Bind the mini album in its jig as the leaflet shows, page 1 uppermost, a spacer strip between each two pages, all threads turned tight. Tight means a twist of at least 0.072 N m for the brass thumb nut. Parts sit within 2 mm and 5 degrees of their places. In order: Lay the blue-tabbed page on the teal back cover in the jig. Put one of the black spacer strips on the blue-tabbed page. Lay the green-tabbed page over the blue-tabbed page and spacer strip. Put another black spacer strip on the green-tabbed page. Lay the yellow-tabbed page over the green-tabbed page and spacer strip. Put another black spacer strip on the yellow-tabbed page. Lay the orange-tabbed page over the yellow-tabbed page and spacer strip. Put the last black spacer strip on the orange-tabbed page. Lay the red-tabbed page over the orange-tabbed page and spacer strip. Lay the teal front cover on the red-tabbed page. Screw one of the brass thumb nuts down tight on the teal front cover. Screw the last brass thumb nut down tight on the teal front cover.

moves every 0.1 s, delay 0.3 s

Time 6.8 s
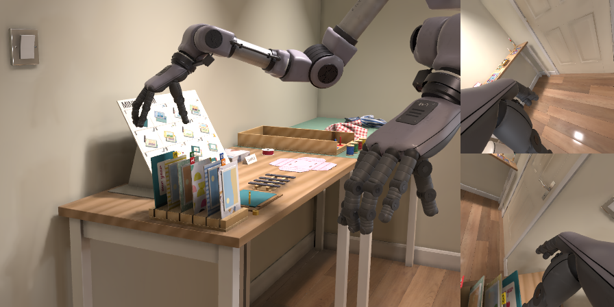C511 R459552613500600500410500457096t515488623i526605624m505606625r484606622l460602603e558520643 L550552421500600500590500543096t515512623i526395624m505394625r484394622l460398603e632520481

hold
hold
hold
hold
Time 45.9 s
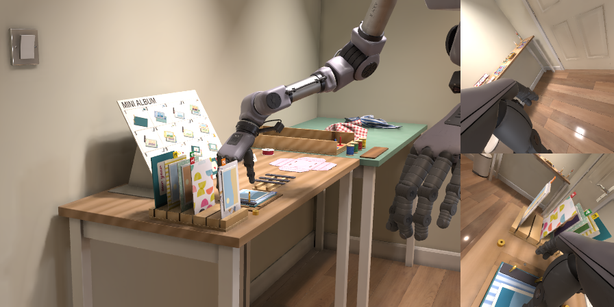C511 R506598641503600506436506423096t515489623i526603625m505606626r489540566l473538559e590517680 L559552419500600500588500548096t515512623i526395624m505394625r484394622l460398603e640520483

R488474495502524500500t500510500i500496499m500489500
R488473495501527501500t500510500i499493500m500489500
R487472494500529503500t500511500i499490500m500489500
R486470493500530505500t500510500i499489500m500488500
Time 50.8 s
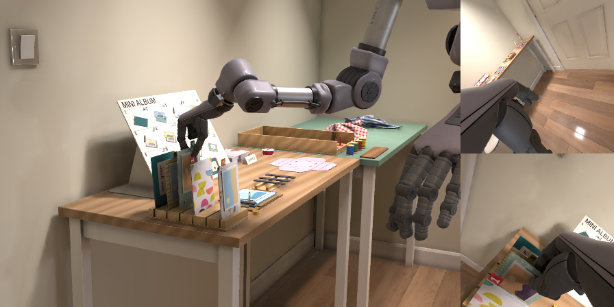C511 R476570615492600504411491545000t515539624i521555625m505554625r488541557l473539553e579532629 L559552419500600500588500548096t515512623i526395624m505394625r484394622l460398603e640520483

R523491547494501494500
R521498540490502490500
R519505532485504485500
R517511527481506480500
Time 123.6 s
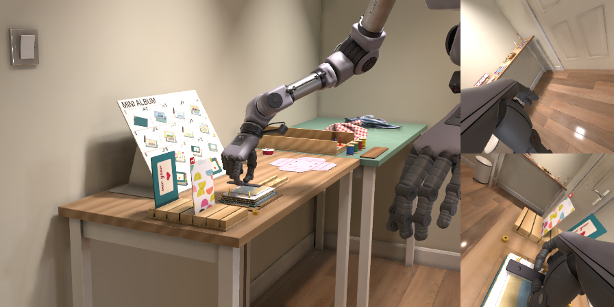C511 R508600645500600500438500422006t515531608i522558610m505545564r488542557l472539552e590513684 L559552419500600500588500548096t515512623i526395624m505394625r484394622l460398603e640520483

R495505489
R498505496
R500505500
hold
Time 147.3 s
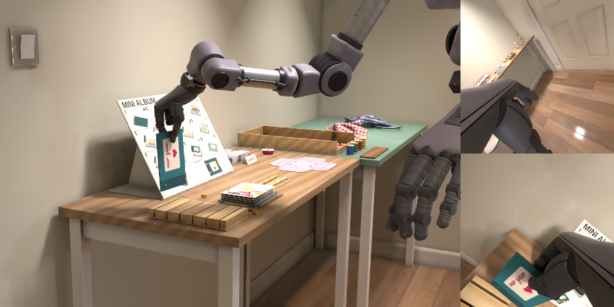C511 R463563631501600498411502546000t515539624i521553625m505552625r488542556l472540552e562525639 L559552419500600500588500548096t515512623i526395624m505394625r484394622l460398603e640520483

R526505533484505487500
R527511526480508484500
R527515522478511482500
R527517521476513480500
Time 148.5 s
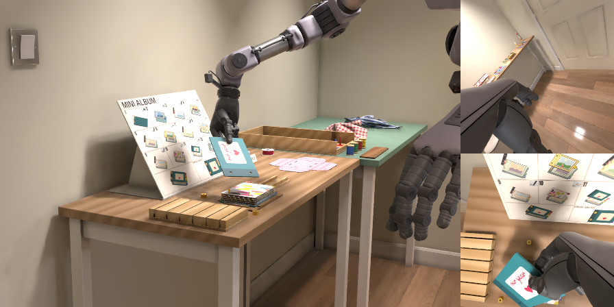C511 R500574663526556421459580543000t516539624i521553625m505552625r488542556l472540551e571489697 L559552419500600500588500548096t515512623i526395624m505394625r484394622l460398603e640520483

R533519514485529493500
R532519513487529494500t501512496m500496498r500501500l500501499
R530519511490528495500
R526518509494524495500
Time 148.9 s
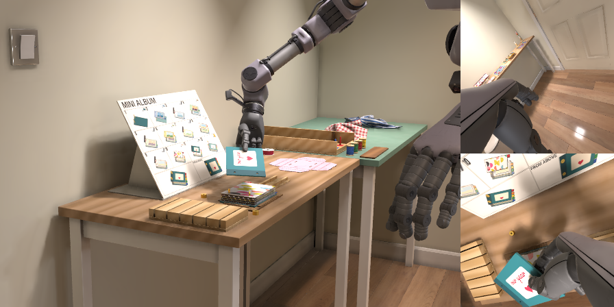C511 R512581668495531405485594531000t516539624i521553625m505552625r488542556l472540551e577485702 L559552419500600500588500548096t515512623i526395624m505394625r484394622l460398603e640520483

R519513505497517496500
R512508503499510498500
R505504502499505499500
hold
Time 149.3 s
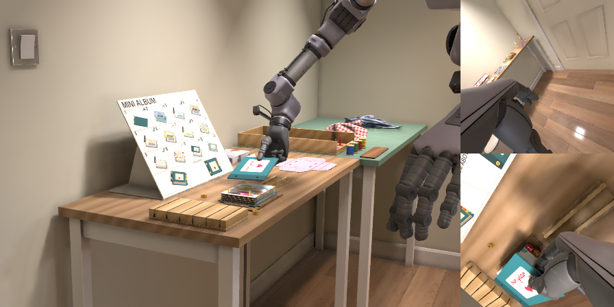C511 R523589673461521410502598522000t515539624i521553625m505552625r488543556l472541550e586485704 L559552419500600500588500548096t515512623i526395624m505394625r484394622l460398603e640520483

hold
hold
R499500496502499500500
R497500492504499500500
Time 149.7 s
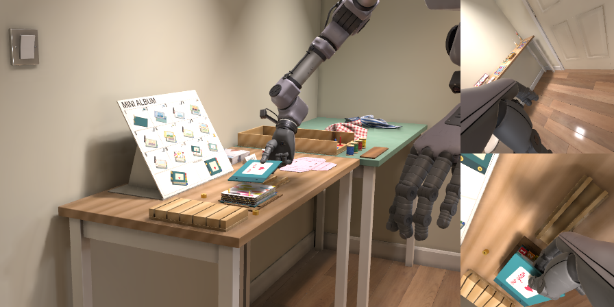C511 R524590674455520413505598520000t515539624i521553625m505552625r488543556l472541550e588486704 L559552419500600500588500548096t515512623i526395624m505394625r484394622l460398603e640520483

R494500487506500501500
R492500483507500501500
R492500482505500501500
R492501484
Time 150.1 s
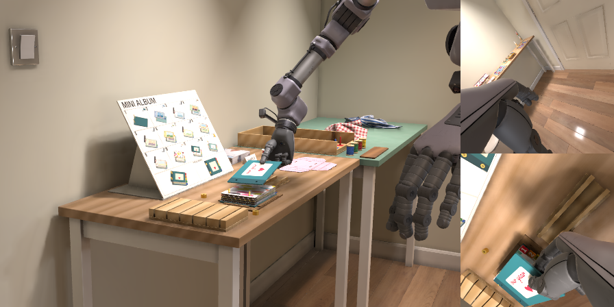C511 R524591672456524413505597524000t515539624i521553625m505552625r488543556l472541550e588485705 L559552419500600500588500548096t515512623i526395624m505394625r484394622l460398603e640520483

R494502490501501501500
R496502494
hold
hold
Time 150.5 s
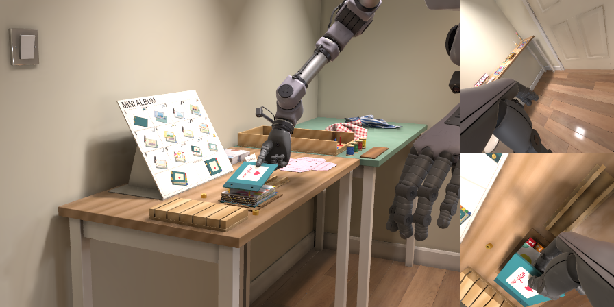C511 R520591665456528415504595530000t515539624i521553625m505552625r488543556l472541550e590487704 L559552419500600500588500548096t515512623i526395624m505394625r484394622l460398603e640520483

hold
R500501500
R499503500
R499505500
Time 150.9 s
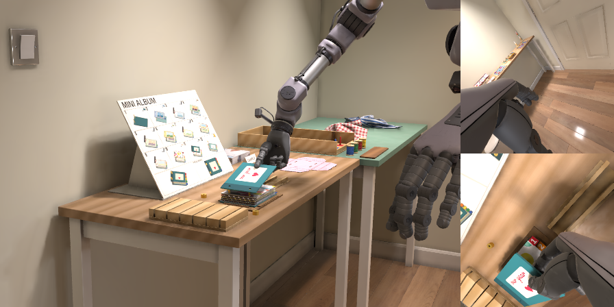C511 R519591664455528415503595530000t515539624i521553625m505552625r488543556l472541550e592489704 L559552419500600500588500548096t515512623i526395624m505394625r484394622l460398603e640520483

R500506500
R500506500
R500504500
R500502500
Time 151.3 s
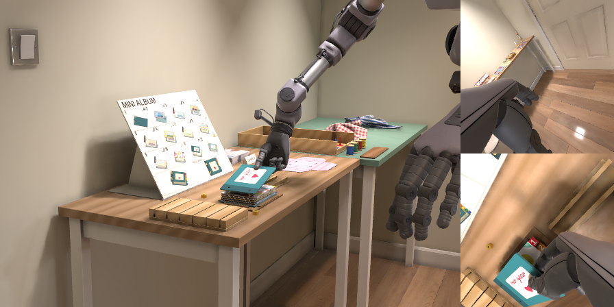C511 R519593664455528415503595530000t515539624i521553625m505552625r488543556l472541550e592490703 L559552419500600500588500548096t515512623i526395624m505394625r484394622l460398603e640520483

hold
hold
hold
Rt500512495
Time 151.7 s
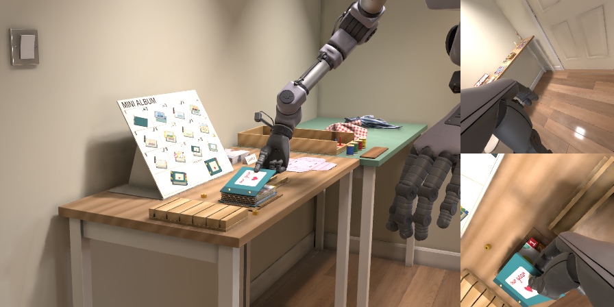C511 R519594664455528415503595530000t515539624i521553625m505552625r488543556l472541550e593493702 L559552419500600500588500548096t515512623i526395624m505394625r484394622l460398603e640520483

R500501500500500499500
R500502500
R499502500501499499500t500509497i500496499m500497499
Rt500503499i500499499m500499499
Rt500499500i500501500m500501500
hold
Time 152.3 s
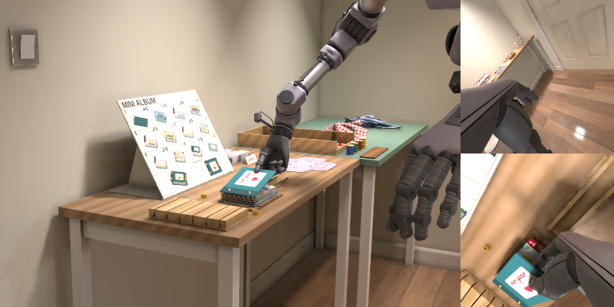C511 R519595664455529415504595530000t515539624i521553625m505552625r488543556l472541550e593493701 L559552419500600500588500548096t515512623i526395624m505394625r484394622l460398603e640520483

Rt500499500i500501500m500501500
Rt500499500i500501500m500501500
Rt500497500i500503500m500503500
Rt500496500i500504500m500504500
Rt500498500
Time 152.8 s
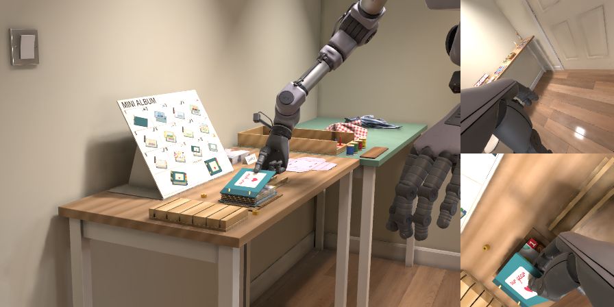C511 R519595664456530415504595531002t515537624i521555625m505554625r488543556l472541550e593494701 L559552419500600500588500548096t515512623i526395624m505394625r484394622l460398603e640520483

hold
R500500500500500499500
R501502500503501492500
R501503500508502485500
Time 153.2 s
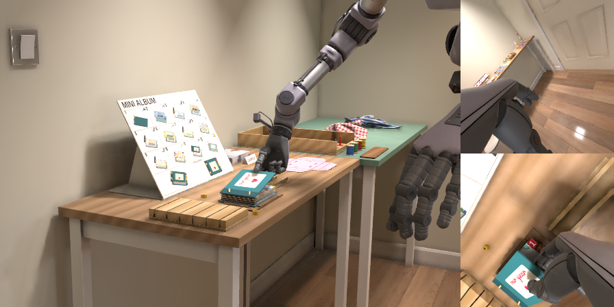C511 R519595664456530415504595531009t515534624i522559625m505558625r488543556l472541550e593494701 L559552419500600500588500548096t515512623i526395624m505394625r484394622l460398603e640520483

R500503500513502485500
R499501501516502489500
R500501502517501491500
R501501504517500492500
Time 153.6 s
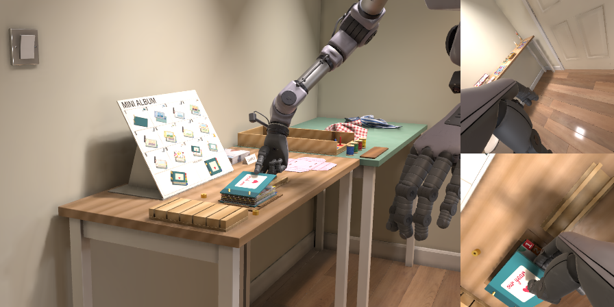C511 R520596664460542419518591538009t515535624i522559625m505558625r488543556l472541550e593494701 L559552419500600500588500548096t515512623i526395624m505394625r484394622l460398603e640520483

R502501505517500492500
R503501506517500492500
R503501507513500494500
R503499508509500496500
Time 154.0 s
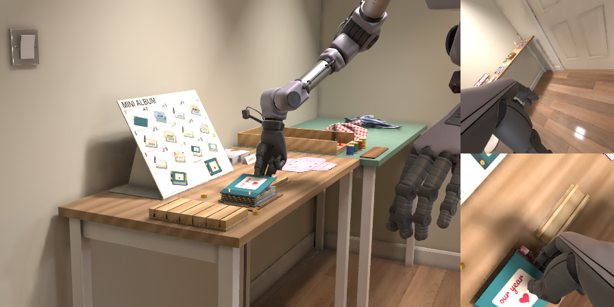C511 R520598666467566432530575559009t515535624i522559625m505558625r488543556l472541550e594498699 L559552419500600500588500548096t515512623i526395624m505394625r484394622l460398603e640520483

R503494506510500495500
R502489503515500493500t500499500i500501500m500502500r500499502l500499501
R500484500520500490500t500495500i500505500m500507500r500499505l501498505
R500480500523500488500t500491500i501509500m500510500r500497507l501498506
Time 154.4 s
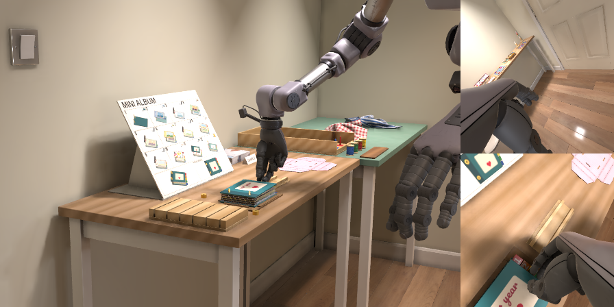C511 R522598670473580446536560571009t515535624i522559625m505558625r488543556l472541550e595502695 L559552419500600500588500548096t515512623i526395624m505394625r484394622l460398603e640520483

R500480500522500489500t500491500i501509500m500509500r500498507l500498506
R501485501518500491500r500499505l500499504
R501492500510500495500r500500503l500499503
Rr500500502l500500502
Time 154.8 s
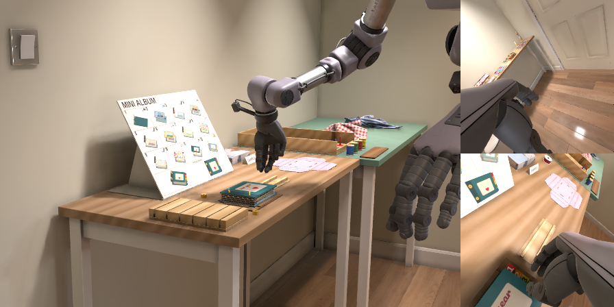C511 R523591671486595472543531585022t515529624i522565625m505566625r489541561l473538555e593509689 L559552419500600500588500548096t515512623i526395624m505394625r484394622l460398603e640520483

hold
hold
R496501499499494500500t500501501i500499500m500498500
R490503499498487501500i500499500m500499500
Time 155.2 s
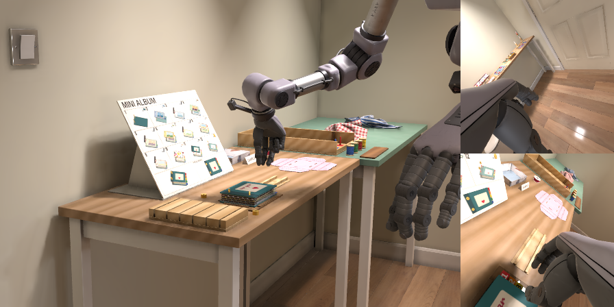C511 R523588672492598484544518588030t515525624i523570625m505569625r489540566l473537559e592516681 L559552419500600500588500548096t515512623i526395624m505394625r484394622l460398603e640520483

R482505497497476502500t501505499i500497500m500497499r500500499l500500499
R475506495497466503500t500502500i500498500m500499500r500500501l500499500
R470507493497459503500t500505499m500498499r500500499l500500499
R469508493498456504500t500499500m500500501r500500501l500500501
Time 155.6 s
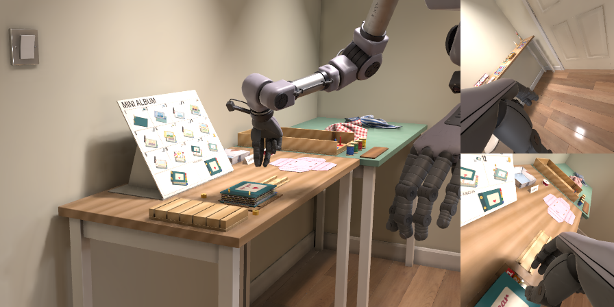C511 R520589672494598481532520593028t515525625i522569625m505568625r489540566l473538559e592517680 L559552419500600500588500548096t515512623i526395624m505394625r484394622l460398603e640520483

R467508492500455505500t500499500
R468508492501455505500
R468508491503455506500
R468507491504456507500
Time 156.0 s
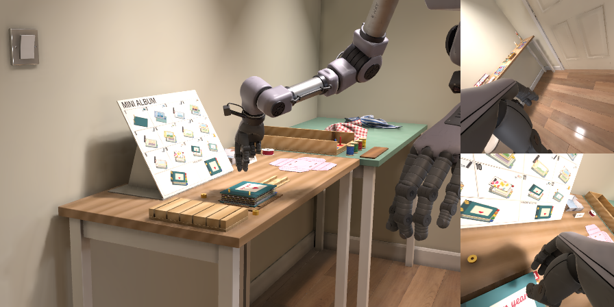C511 R508592669503597476473523593023t515529624i522567625m505567625r489540566l473537559e591518678 L559552419500600500588500548096t515512623i526395624m505394625r484394622l460398603e640520483

R469508490506456509500m500500499
R470508490507458510500
R474508491508462511500
R478506492507469510500
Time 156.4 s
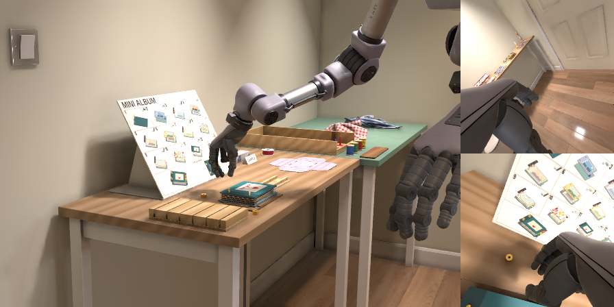C511 R495595665508599485421515559025t515527624i522567625m505567626r489540566l473538560e589520675 L559552419500600500588500548096t515512623i526395624m505394625r484394622l460398603e640520483

R485504494505478508500
R490502497503487506500
R495502499502494503500
R498501499
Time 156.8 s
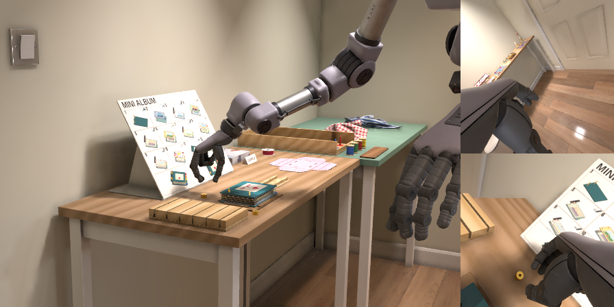C511 R484599662499600498401499512025t515527624i522567625m505567625r489540566l473538560e585521671 L559552419500600500588500548096t515512623i526395624m505394625r484394622l460398603e640520483

hold
R501500500
hold
R501504498
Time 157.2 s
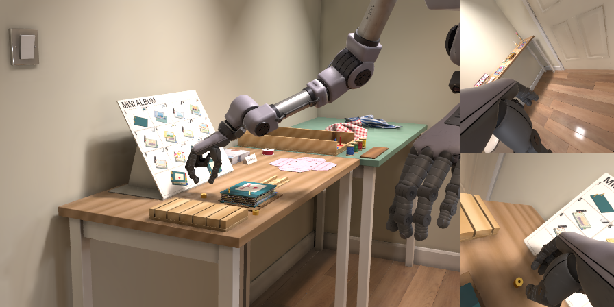C511 R482599662495600501400495503025t515527624i522567625m505567625r489540566l473538560e584522670 L559552419500600500588500548096t515512623i526395624m505394625r484394622l460398603e640520483

R501508495
R501513492
R500515492
R500516494499500500500
R500513498
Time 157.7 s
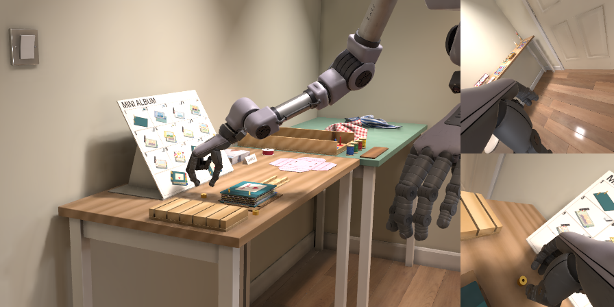C511 R483601660495600500400495504025t515527624i522567625m505567625r489540566l473538560e584523668 L559552419500600500588500548096t515512623i526395624m505394625r484394622l460398603e640520483

R500509500
R500506500t500501500i500499500m500499500
Rt500504500i500496500m500496500
R501502500
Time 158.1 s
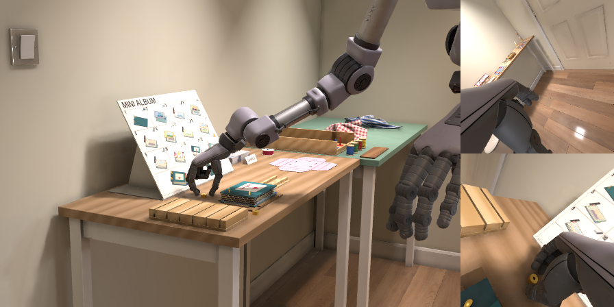C511 R482608658495600500400495504025t515527624i522567625m505567625r489540566l473538560e582525663 L559552419500600500588500548096t515512623i526395624m505394625r484394622l460398603e640520483

Ri500496500m500496500
Rt500505500i500496500m500496500
Rt500505500i500496500m500496500
Rt500506500i500495500m500496500
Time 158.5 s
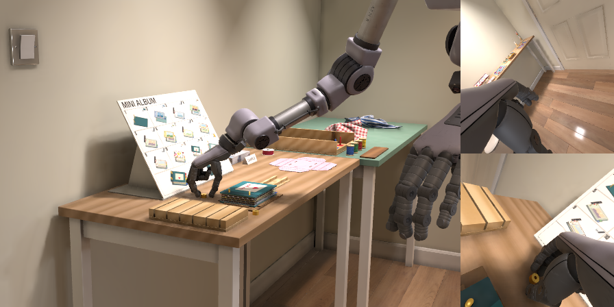C511 R483608658495600500400495504021t515528624i522564625m505563625r489540566l473538560e582525662 L559552419500600500588500548096t515512623i526395624m505394625r484394622l460398603e640520483

Rt501507499i500495500m500496500
Rt501507499i500495500m500496500
Rt501507499i500495500m500495500
Rt500502500i499495500m500501500
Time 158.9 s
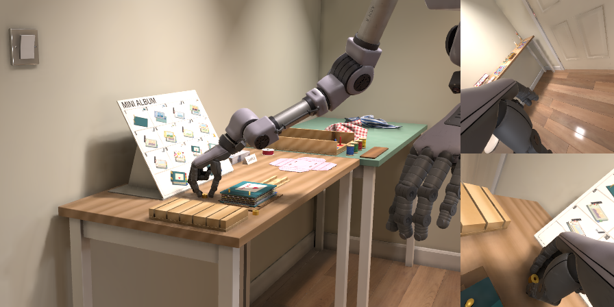C511 R483608658495600500400495503014t514530625i521559625m505559625r489540566l473538560e582525662 L559552419500600500588500548096t515512623i526395624m505394625r484394622l460398603e640520483

Rt501506498i500498499m500499499r500500499l500500499
Rt501510497i500497498m500497498r500500497l500500498
Rt501512496i500497498l500500497
Ri500496498m500496498r500500497
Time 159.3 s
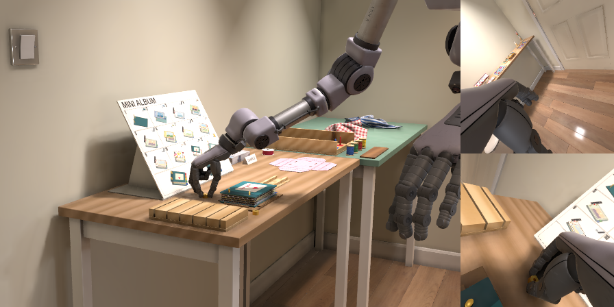C511 R482608658495600500400495503010t515531625i521555626m505557625r489540566l473538560e582525662 L559552419500600500588500548096t515512623i526395624m505394625r484394622l460398603e640520483

Rt501511497r500500497l500500498
Ri500495498r500500497l500500498
Rm500496499r500500497l500500498
hold
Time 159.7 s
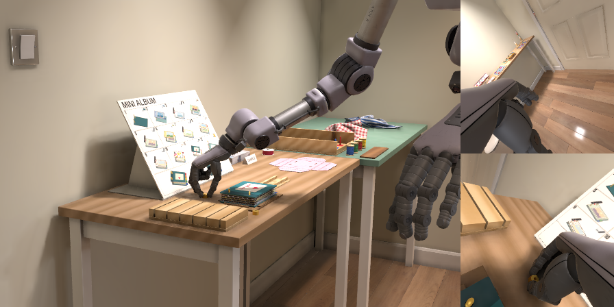C511 R483608658495600500400495504008t515533624i521556625m505556625r489540563l473538557e582526662 L559552419500600500588500548096t515512623i526395624m505394625r484394622l460398603e640520483

Rr500501497l500500498
R500499500
R501495500501499500500
R501489498504494498500m500496498r500501498l500501498
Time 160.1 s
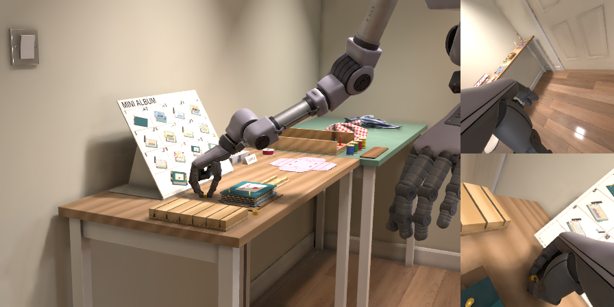C511 R483608658495600500400495504008t514533624i521555625m505556625r489540560l473538555e582526662 L559552419500600500588500548096t515512623i526395624m505394625r484394622l460398603e640520483

R503485495506488495500
R505484490509479492500
R508486486511470489500
R509486484512464487500r500501499l500501499
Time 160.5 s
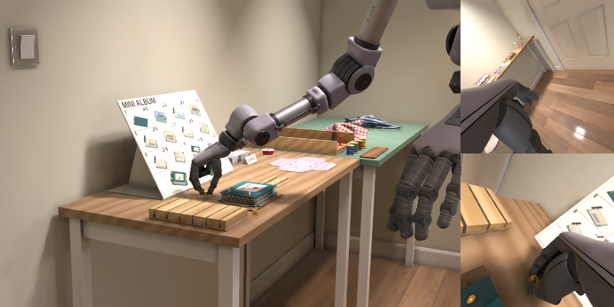C511 R483605658497600503400497497008t514533624i521556625m505556625r488542557l473538553e583525664 L559552419500600500588500548096t515512623i526395624m505394625r484394622l460398603e640520483

R509486483511461485500
R510487484508458485500
R512487484505456486500
R514489485503456487500
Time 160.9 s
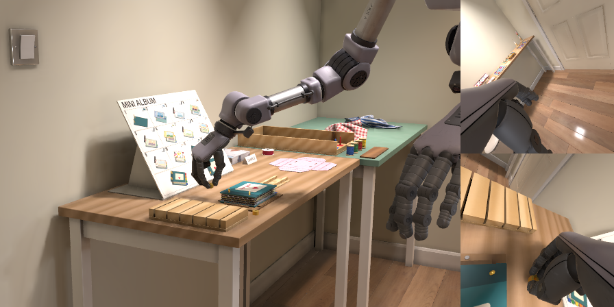C511 R487599653508597521412517456008t514533624i521556625m505556625r488542556l473539552e581523667 L559552419500600500588500548096t515512623i526395624m505394625r484394622l460398603e640520483

R514491485501455487500
R514493485499456488500
R516495485497455488500
R517497486494455489500
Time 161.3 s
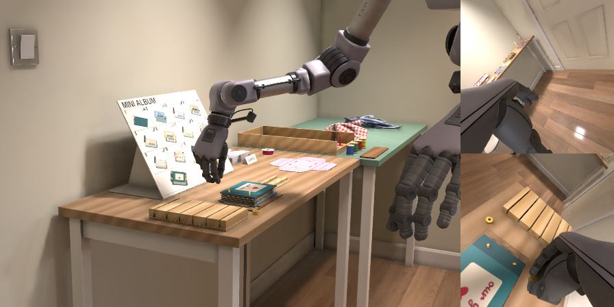C511 R492594647508594534460535415008t514533624i521556625m505556625r488543555l472539551e573521666 L559552419500600500588500548096t515512623i526395624m505394625r484394622l460398603e640520483

R517499487492456489500
R517500488491456490500
R516501488489457490500
R517502488488457490500
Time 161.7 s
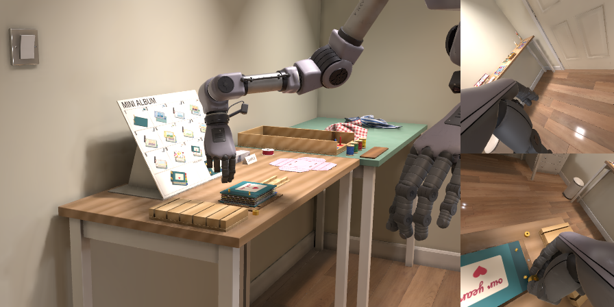C511 R499592641500595532526531408008t514533624i521556625m505556625r488543555l472539551e567521659 L559552419500600500588500548096t515512623i526395624m505394625r484394622l460398603e640520483

R516503488487458491500
R514506490487463492500
R511508492488469494500
R509506495491478495500
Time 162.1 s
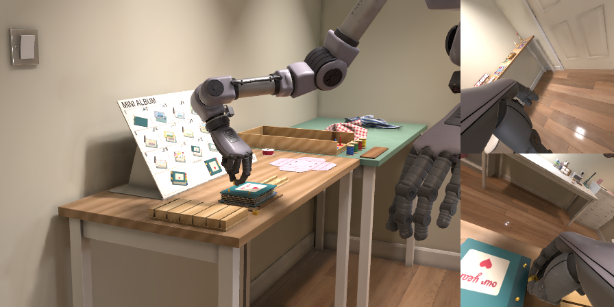C511 R506593635498599515579511440008t514533624i521556625m505556625r488543555l472539551e562522650 L559552419500600500588500548096t515512623i526395624m505394625r484394622l460398603e640520483

R508503498495486495500
R504501500499494497500
hold
hold
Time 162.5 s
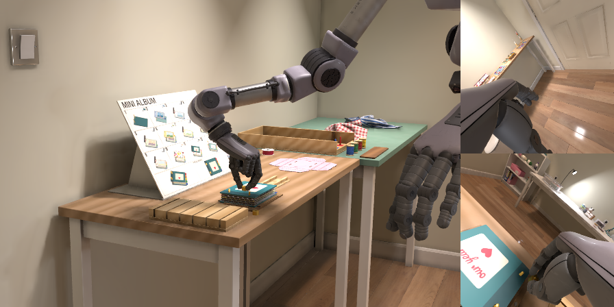C511 R511596632504600499597496475008t514533624i521556625m505556625r488543555l472539551e559522641 L559552419500600500588500548096t515512623i526395624m505394625r484394622l460398603e640520483

R500500500500500500500t502509498m500495498l500501500
hold
R501500500
R502500503
R503501507
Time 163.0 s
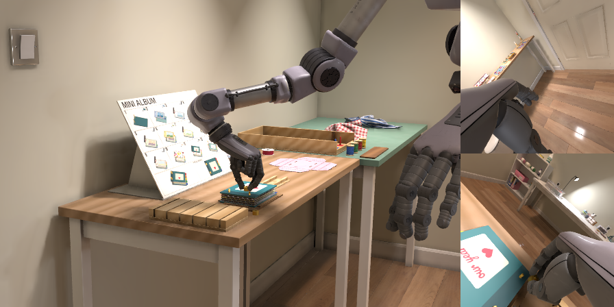C511 R511596632505600499598495479008t514533624i521556625m505556625r488543555l472540551e558522639 L559552419500600500588500548096t515512623i526395624m505394625r484394622l460398603e640520483

R504503511
R505504511
R503504507
R501504502
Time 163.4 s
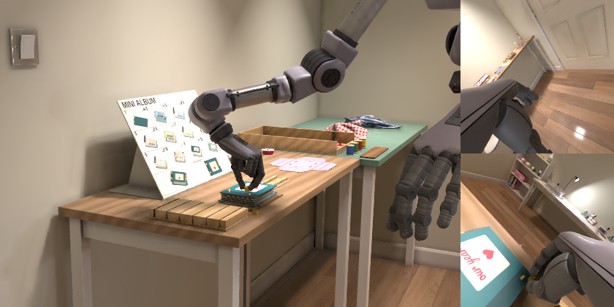C511 R512596633505600499598495479008t515533625i521556625m505556625r488543555l472540551e559522641 L559552419500600500588500548096t515512623i526395624m505394625r484394622l460398603e640520483

R500504500
hold
hold
hold
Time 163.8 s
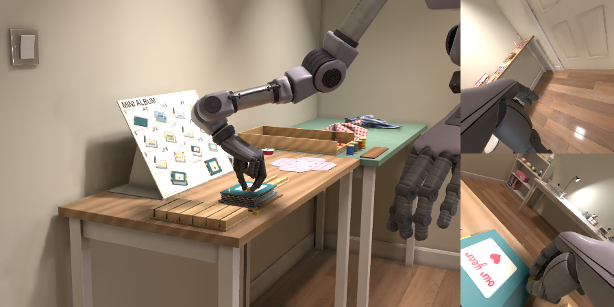C511 R513597636505600499598495478008t515533625i521556625m505556625r488543555l472540551e560522642 L559552419500600500588500548096t515512623i526395624m505394625r484394622l460398603e640520483

R500502500t500510497
R500503500
R500503500
R500502500500503500500
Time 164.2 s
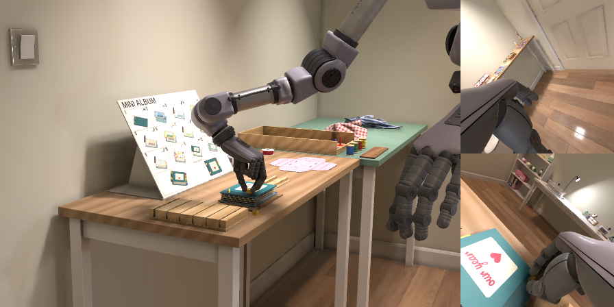C511 R513598636505600499598495478008t515533625i521556625m505556625r488543555l472540551e559522642 L559552419500600500588500548096t515512623i526395624m505394625r484394622l460398603e640520483

R500501500500515500500
R501501500500529500500
R501501500500544500500
R501501500500554501500
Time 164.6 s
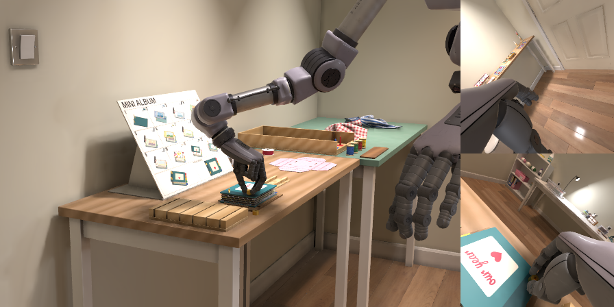C511 R513599636505600499597494477007t514533624i521556625m505556625r488543555l472540551e559522642 L559552419500600500588500548096t515512623i526395624m505394625r484394622l460398603e640520483

R501501499499559501500
R502501499499561500500m500494497
R501501499499560500500
R501501499498559500500
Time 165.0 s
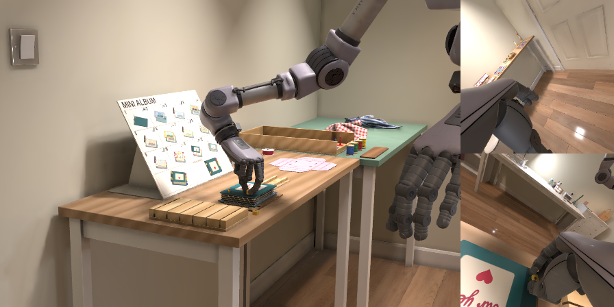C511 R513599636503600497569496428007t514534624i521556625m505556625r488543555l472540551e565521658 L559552419500600500588500548096t515512623i526395624m505394625r484394622l460398603e640520483

R501501499498555501500
R501501499499551501500
R501501499499547501500
R500501499499545501500
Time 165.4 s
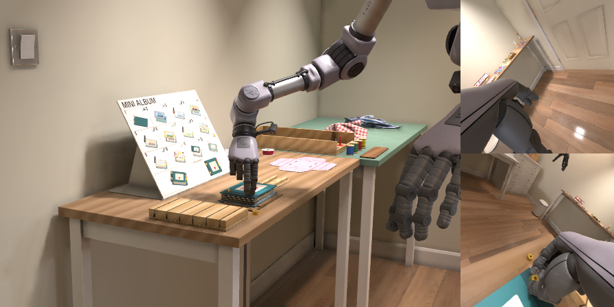C511 R513599635500600496489496401007t514533624i521556625m505556625r488543555l472540551e583516679 L559552419500600500588500548096t515512623i526395624m505394625r484394622l460398603e640520483

R500500499500544501500
R500500499500544501500
R500501499500544501500
R499501499500545501500
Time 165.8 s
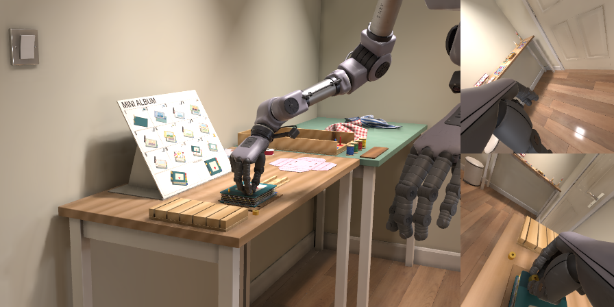C511 R513599635497600496428495431007t514533624i521556625m505556625r488543555l472540551e600518679 L559552419500600500588500548096t515512623i526395624m505394625r484394622l460398603e640520483

R499501499501551501500t502510498
R499501499501557500500
R499501500500559500500
R499501500501560501500
